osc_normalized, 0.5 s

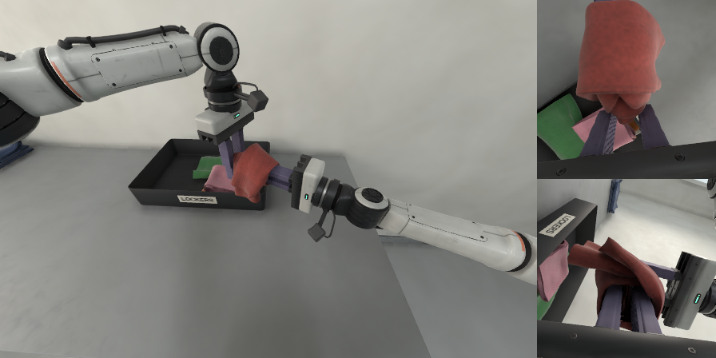R 479 86 245, 39 92 0, -12 5 99, 12. L 497 126 214, 1 0 -100, -92 39 -1, 28. Base. Head 6 43. Camera 153 8 514, 73 7 -68, 10 -100 0

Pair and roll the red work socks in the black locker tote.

[0.000, 0.000, 0.000, 0.000, 0.000, 0.000, 0.81, -0.001, 0.007, 0.052, -0.010, -0.004, 0.001, 0.23, 0.000, 0.000, 0.000, 0.000, 0.000]
